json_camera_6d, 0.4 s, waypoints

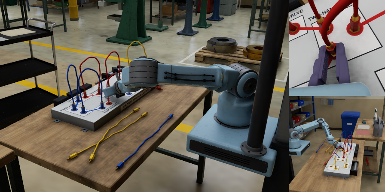R -174 -18 1528, -61 23 76, 70 -30 65, 14. Base. Camera 685, 1 -91 -42
{"arm": {"position": [-0.174, -0.018, 1.528], "rotation": [-0.374, -0.927, -0.023, 0.698, -0.298, 0.651], "gripper": 0.014}, "base": [0.000, 0.000, 0.000]}

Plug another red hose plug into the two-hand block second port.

{"arm": {"position": [-0.174, -0.021, 1.526], "rotation": [-0.375, -0.927, -0.023, 0.698, -0.299, 0.651], "gripper": 0.026}, "base": [0.000, 0.000, 0.000]}
